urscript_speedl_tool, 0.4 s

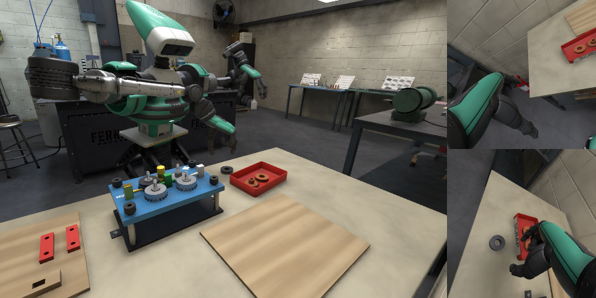R 5 281 698, -1 100 -1, 97 1 24, 36, tips 15 11 124, 15 82 125, 6 43 74, -10 41 66, -21 39 60. L 130 131 1027, 1 100 0, -84 1 54, 96, tips 15 12 123, 21 -106 124, 4 -106 125, -13 -107 122, -28 -104 102. Base. Camera 383, 1 36 93, 100 -3 0

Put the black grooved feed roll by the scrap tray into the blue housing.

speedl(in_tool([0.083, 0.060, 0.120, -0.01, -0.01, 0.15]), a=5) # right
rq_move(158) # right
set_thumb([0.000, 0.000, 0.000]) # right
set_index([0.000, 0.000, 0.000]) # right
set_middle([0.000, 0.000, 0.000]) # right
set_ring([0.000, 0.000, 0.000]) # right
set_little([0.000, 0.000, 0.000]) # right
speedl(in_tool([0.000, 0.000, 0.000, 0.00, 0.00, 0.00]), a=5) # left
rq_move(0) # left
set_thumb([0.000, 0.000, 0.000]) # left
set_index([0.000, 0.000, 0.000]) # left
set_middle([0.000, 0.000, 0.000]) # left
set_ring([0.000, 0.000, 0.000]) # left
set_little([0.000, 0.000, 0.000]) # left
set_base([0.000, 0.000, 0.000])
